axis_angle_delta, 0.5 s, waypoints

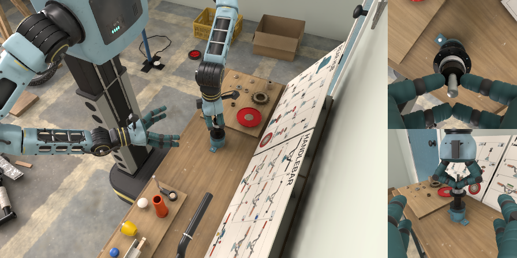R 319 -133 174, 63 76 -17, 77 -64 -1, 112, tips 19 -66 131, 19 66 131, -19 66 131, -19 -66 131. L 426 -28 133, 0 0 -100, 65 -76 0, 15, tips 19 16 109, 19 -16 109, -19 -7 104, -19 7 104. Base. Camera 706 -572 905, -33 51 -80, 88 48 -7

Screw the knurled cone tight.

right position: 0.0 0.0 0.0; thumb: 0.0 0.0 0.0; index: 0.0 0.0 0.0; middle: 0.0 0.0 0.0; ring: 0.0 0.0 0.0
left position: -0.2 2.2 -0.2; rotation: 0.00 0.00 -1.00 70.8; gripper: 0.0; thumb: 0.0 -0.7 -0.4; index: 0.0 1.0 -0.6; middle: 0.0 0.0 0.0; ring: 0.0 0.0 0.0
base: 0.0 0.0 0.0
